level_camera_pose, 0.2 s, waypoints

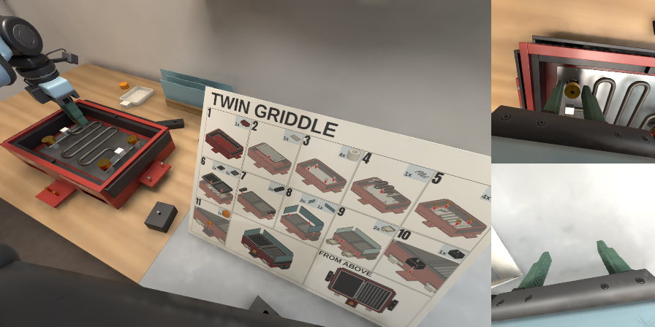R 483 316 -1, 0 100 1, 91 0 -42, 80. L -480 352 462, 1 100 1, 86 0 -51, 31. Base. Head 10 50. Camera 429, 0 77 64, 100 0 0
R621579250500600501591500458080 L380588366501600501586500449031 B500500500 E500500

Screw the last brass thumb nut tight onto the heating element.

L380588366501600501568500427020
